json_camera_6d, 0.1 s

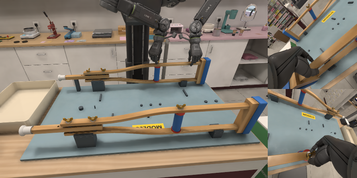R 144 -166 889, 20 65 73, -56 69 -46, 8, tips 7 25 104, 13 53 105, 5 36 63, -8 34 56, -18 33 50. L 348 -161 912, 0 70 72, -8 -71 70, 12, tips 12 -22 105, 12 -56 106, 5 -37 61, -8 -34 53, -18 -33 48. Base. Camera 551, -1 -83 -55
{"right": {"position": [0.144, -0.166, 0.889], "rotation": [0.802, 0.319, -0.505, -0.562, 0.687, -0.460], "gripper": 0.008, "thumb": [0.007, 0.025, 0.104], "index": [0.013, 0.053, 0.105], "middle": [0.005, 0.036, 0.063], "ring": [-0.008, 0.034, 0.056], "little": [-0.018, 0.033, 0.050]}, "left": {"position": [0.348, -0.161, 0.912], "rotation": [-0.997, 0.052, -0.056, -0.076, -0.714, 0.696], "gripper": 0.012, "thumb": [0.012, -0.022, 0.105], "index": [0.012, -0.056, 0.106], "middle": [0.005, -0.037, 0.061], "ring": [-0.008, -0.034, 0.053], "little": [-0.018, -0.033, 0.048]}, "base": [0.000, 0.000, 0.000]}

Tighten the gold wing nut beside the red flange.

{"right": {"position": [0.143, -0.167, 0.890], "rotation": [0.736, 0.374, -0.564, -0.642, 0.651, -0.406], "gripper": 0.000, "thumb": [0.028, 0.032, 0.102], "index": [0.010, 0.053, 0.105], "middle": [0.005, 0.036, 0.063], "ring": [-0.008, 0.034, 0.055], "little": [-0.017, 0.033, 0.050]}, "left": {"position": [0.348, -0.161, 0.913], "rotation": [-0.997, 0.052, -0.056, -0.076, -0.715, 0.695], "gripper": 0.000, "thumb": [0.012, -0.027, 0.104], "index": [0.013, -0.051, 0.105], "middle": [0.005, -0.037, 0.060], "ring": [-0.008, -0.034, 0.054], "little": [-0.017, -0.033, 0.049]}, "base": [0.000, 0.000, 0.000]}
